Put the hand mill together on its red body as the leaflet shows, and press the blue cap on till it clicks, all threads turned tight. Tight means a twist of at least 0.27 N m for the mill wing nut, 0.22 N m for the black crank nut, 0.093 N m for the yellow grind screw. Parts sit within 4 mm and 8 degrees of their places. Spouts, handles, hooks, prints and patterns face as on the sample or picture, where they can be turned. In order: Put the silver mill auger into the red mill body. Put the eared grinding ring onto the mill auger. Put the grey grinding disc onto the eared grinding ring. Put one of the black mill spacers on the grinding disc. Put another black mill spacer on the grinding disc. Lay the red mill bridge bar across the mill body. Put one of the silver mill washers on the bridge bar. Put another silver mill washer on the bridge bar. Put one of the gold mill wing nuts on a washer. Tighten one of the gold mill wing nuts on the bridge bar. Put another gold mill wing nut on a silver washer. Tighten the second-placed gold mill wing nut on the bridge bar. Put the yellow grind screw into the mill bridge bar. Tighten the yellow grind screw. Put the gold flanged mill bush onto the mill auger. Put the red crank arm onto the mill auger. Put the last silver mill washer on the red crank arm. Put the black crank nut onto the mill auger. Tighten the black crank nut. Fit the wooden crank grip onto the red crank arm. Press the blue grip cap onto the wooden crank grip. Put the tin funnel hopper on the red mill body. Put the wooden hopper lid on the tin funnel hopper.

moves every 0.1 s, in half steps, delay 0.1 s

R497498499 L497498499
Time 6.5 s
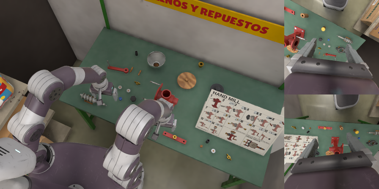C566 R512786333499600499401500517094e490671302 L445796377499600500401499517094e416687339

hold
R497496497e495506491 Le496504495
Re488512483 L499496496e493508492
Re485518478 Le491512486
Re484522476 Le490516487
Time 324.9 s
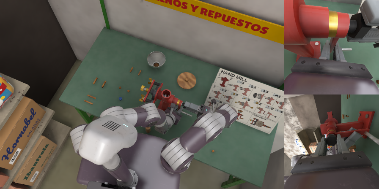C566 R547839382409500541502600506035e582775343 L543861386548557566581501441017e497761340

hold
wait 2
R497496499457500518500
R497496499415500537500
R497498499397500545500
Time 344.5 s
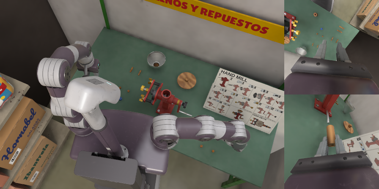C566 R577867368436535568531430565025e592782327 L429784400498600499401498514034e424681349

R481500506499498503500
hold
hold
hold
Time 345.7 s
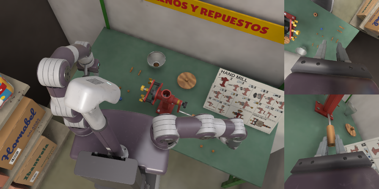C566 R571868371435535567531431566025e592781330 L429784400498600499401498514034e424681349

R489498504
hold
hold
hold
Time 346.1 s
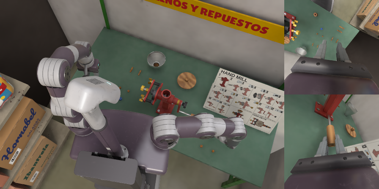C566 R569868371435535567531431566025e592781331 L429784400498600499401498514034e424681349

R478498509
R455498518
R444498522
R446498521
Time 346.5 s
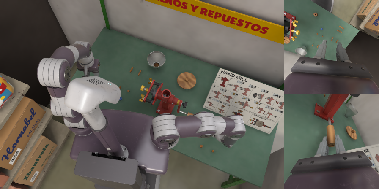C566 R564868374435535567531431566025e591780333 L429784400498600499401498514034e424681349

R450498520
R457498518
R470498511
R485498505
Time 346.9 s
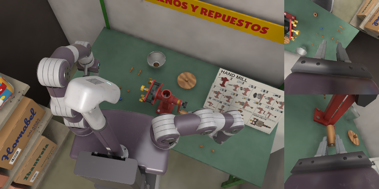C566 R554868378435535567531431566025e590779338 L429784400498600499401498514034e424681349

hold
R498498501500500500521
hold
hold
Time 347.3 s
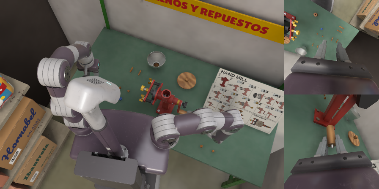C566 R553868379435535567531431566043e590779339 L429784400498600499401498514034e424681349

hold
hold
hold
hold
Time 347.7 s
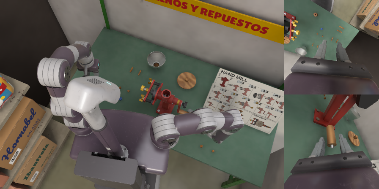C566 R553868379435535567531431566046e590779339 L429784400498600499401498514034e424681349

hold
hold
hold
R515488481
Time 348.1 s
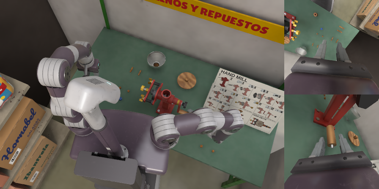C566 R553868379435535567531431566046e590779339 L429784400498600499401498514034e424681349

R531478465501500497490
R531474465505496490500
R517468474511488482500
R498444480521476466500
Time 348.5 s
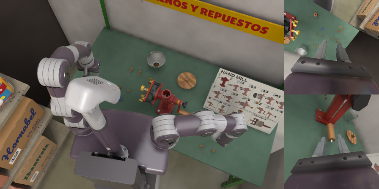C566 R558864373435536567527428564036e592775333 L429784400498600499401498514034e424681349

R484418482531466453500
R470400484537456444500
R460392485540446441500
R448394489541440443500
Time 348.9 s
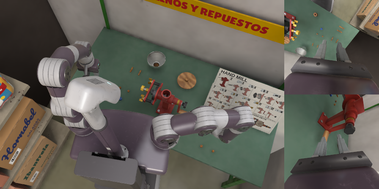C566 R555847369433545559484414548036e592755334 L429784400498600499401498514034e424681349

R441402493540436448500
R436412495539432452500
R434420497537430457500
R433430500536428460500
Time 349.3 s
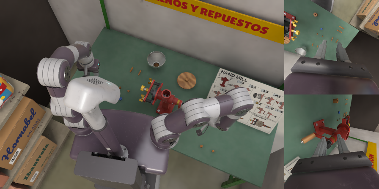C566 R543828368430558542438422505036e583728341 L429784400497600499401498514034e424681349

R429438501535426464500
R428446504534424468500
R430452505533422471500
R429458508533420473500
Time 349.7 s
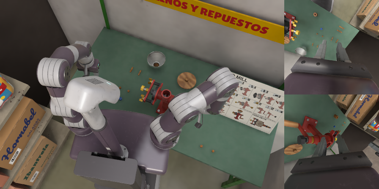C566 R529816369431569520432445452036e565709351 L429784400497600499401498514034e424681349

R428462510533420477500
R426468511531420480500
R423474514531422484500
R417480517526428490500
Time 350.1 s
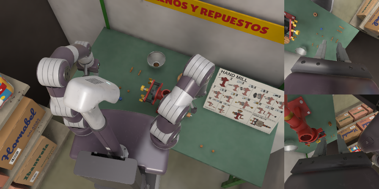C566 R515809371439579498465471411036e543697357 L429784400497600499401498514034e424681349

R412484521521432493500
R408492527518436497500
R401502533516438499500
R395514539515442500500
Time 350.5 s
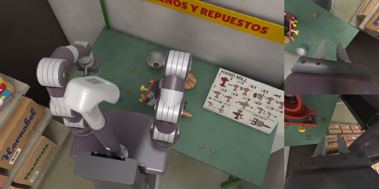C566 R497807376449584482510485402036e525694361 L429784400498600499401498514034e424681349

R390528545513444502500
R390544549511452503500
R395558552509462503500
R406572555508472504500
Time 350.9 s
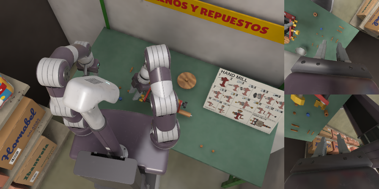C566 R475814386458586470546492412036e508700373 L429784400498600499401498514034e424681349

R419584555506478505500
R431596555506484505500
R444606555508490504500
R460614552
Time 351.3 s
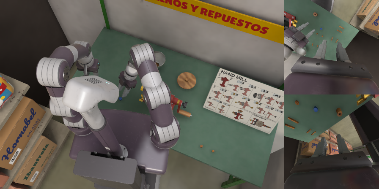C566 R459833398462586466560495420036e494719386 L429784400498600499401498514034e424681349

R474616550505502503500
R489614545505504503500
R501608537505506503500
R508586525503506501500
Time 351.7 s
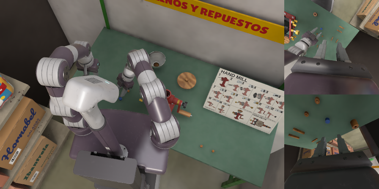C566 R455857408461586468560498420036e489743396 L428784401498600499401498514034e424681349

R509560516503506501500
R506532506
hold
R501500497
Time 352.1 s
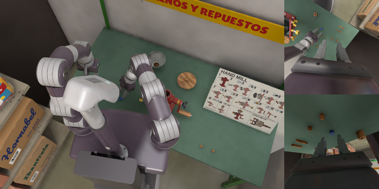C566 R456868411459586470558499419036e491756398 L429784400498600499401498514034e424681349

hold
hold
hold
hold
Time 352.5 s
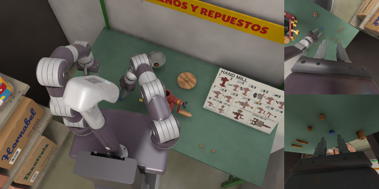C566 R456868411459586470558499419036e491756398 L429784400498600499401498514034e424681349

R503498497
hold
hold
hold
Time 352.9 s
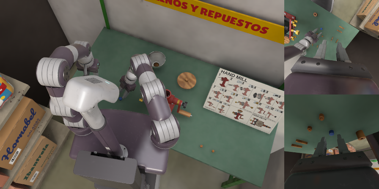C566 R457868411459586470558499419036e491756398 L429784400498600499401498514034e424681349

hold
hold
hold
hold
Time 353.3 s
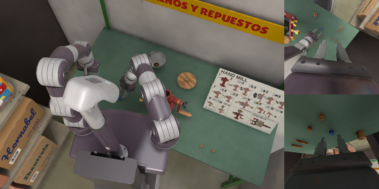C566 R457868411459586470558499419036e491756398 L429784400498600499401498514034e424681349

hold
hold
hold
R494514494
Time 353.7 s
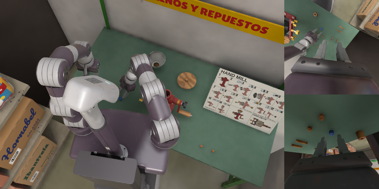C566 R457868411459586470558499419036e491756398 L429784400498600499401498514034e424681349

R488530487
R485534486
R488528489
R491522490
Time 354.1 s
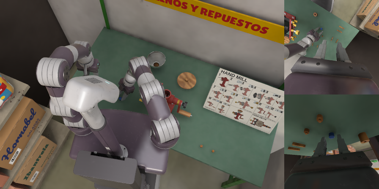C566 R454873409460586470558499419036e489761398 L429784400498600499401498514034e424681349

R491518492
R496512493
hold
hold
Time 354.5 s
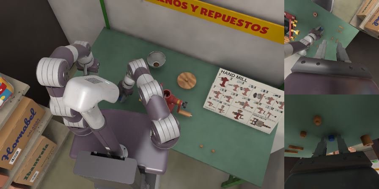C566 R452877407460586470558499419036e487765397 L429784400498600499401498514034e424681349

R502498499500502500464
hold
R501498497500500500500
hold
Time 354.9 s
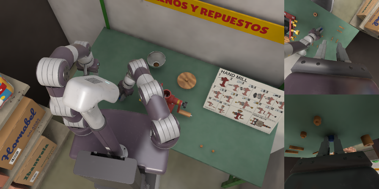C566 R453877408459586470557499418019e488765397 L429784400498600499401498514034e424681349

hold
hold
hold
hold
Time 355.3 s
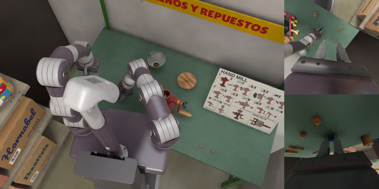C566 R453877407459586470558499418018e487765397 L429784400498600499401498514034e424681349

hold
hold
hold
hold
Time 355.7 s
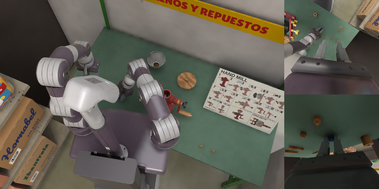C566 R453877407459586470558499418018e487765397 L429784400498600499401498514034e424681349

hold
hold
hold
hold
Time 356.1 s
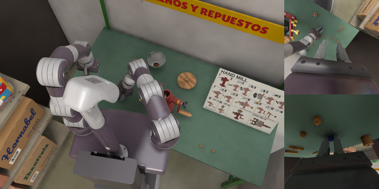C566 R453877407459586470558499418018e487765397 L429784400498600499401498514034e424681349

hold
hold
hold
hold
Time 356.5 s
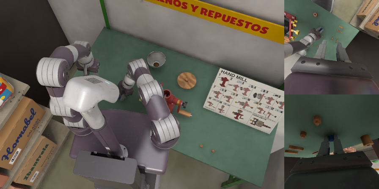C566 R453877407459586470558499418018e487765397 L429784400498600499401498514034e424681349

R499468498
R501432497
R507400489499500498500
R514384479497500499500
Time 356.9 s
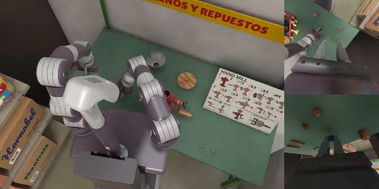C566 R453868407459587471557499418018e487758397 L429785401498600499401498514034e424681349

R524376469495502497500
R534378462493504498500
R547386456493508498500
R558392452491512499500
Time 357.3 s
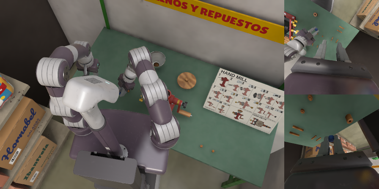C566 R458843401460587470555497416018e491733392 L428785400498600499401498514034e424681349

R571402451491516499500
R581412450491522499500
R593424448489528497500
R601436448487536498500
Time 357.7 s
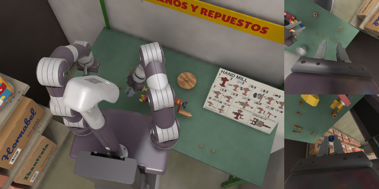C566 R473824392456585473542493409018e502712383 L429785401498600499401498514034e424681349

R608452450485544498500
R611468453483550499500
R608484458481556500500
R604496463480560502500
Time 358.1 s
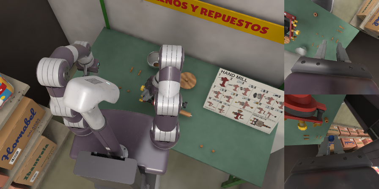C566 R495815382447583480510483402018e520702373 L429784400498600499401498514034e424681349

R595506468476566505500
R588512473471572509500
R581518479468576512500
R578522482467576515500
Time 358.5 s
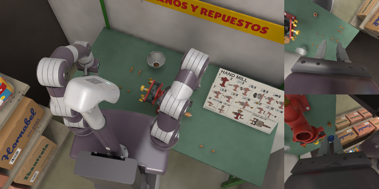C566 R514816376436577495465465413018e541703368 L429784400498600499401498514034e424681349

R574526483467576516500
R571530486469576520500
R570534489469576522500
R572540488468574527500
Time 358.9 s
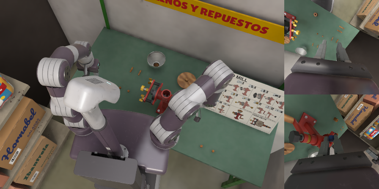C566 R529822373428568516434442453018e562712361 L429784400498600499401498514034e424681349

R572546490467572529500
R575550491468572531500
R575558493466572534500
R575568493466570538500
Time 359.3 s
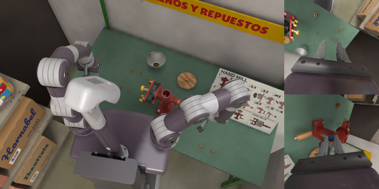C566 R544831371428558539438422503018e580727349 L429784400498600499401498514034e424681349

R576578495465568542500
R575586498466566546500
R567590500467560548500
R555592502467554548500
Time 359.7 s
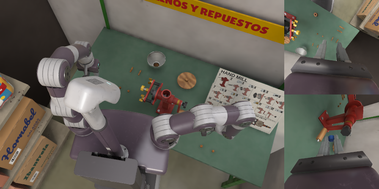C566 R560848370434547559478413545018e591749336 L429784400498600499401498514034e424681349

R538588507469544547500
R518578511472534544500
R496556514476522537500
R481532514482512529500
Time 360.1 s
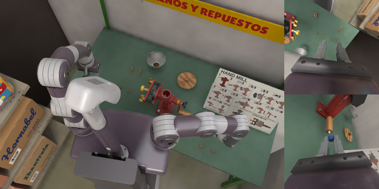C566 R567865372437538567521425562018e593773331 L429784400498600499401498514034e424681349

R482514510491504518500
hold
hold
hold
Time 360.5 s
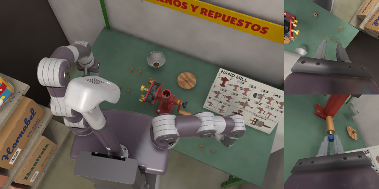C566 R564868374435535567530431566018e591780333 L429784400498600499401498514034e424681349

hold
hold
R496498501
hold
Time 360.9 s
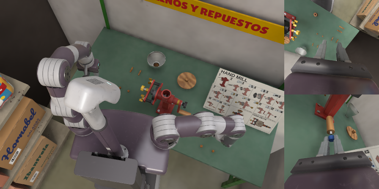C566 R564868374435535567530431566018e591780333 L429784400498600499401498514034e424681349

hold
hold
hold
hold
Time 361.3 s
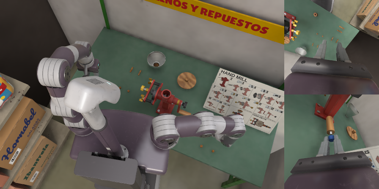C566 R564868374435535567530431566018e591780333 L429784400498600499401498514034e424681349

hold
hold
hold
hold
